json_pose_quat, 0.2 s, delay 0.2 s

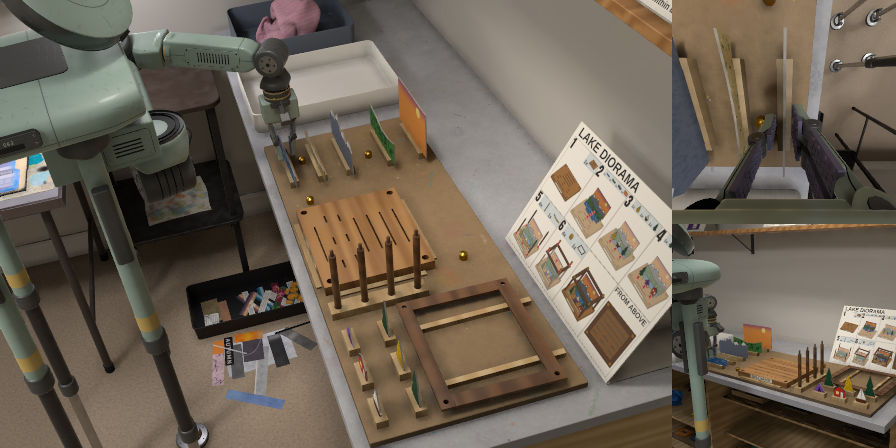R 538 173 81, 0 0 -100, -99 14 0, 20. Base. Camera 117 -1370 1126, 25 73 -63, 92 -39 -9
{"arm": {"position": [0.538, 0.173, 0.081], "rotation": [0.000, 0.657, -0.754, 0.001], "gripper": 0.020}, "base": [0.000, 0.000, 0.000]}

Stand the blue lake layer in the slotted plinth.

{"arm": {"position": [0.538, 0.173, 0.056], "rotation": [-0.004, 0.657, -0.754, -0.002]}}
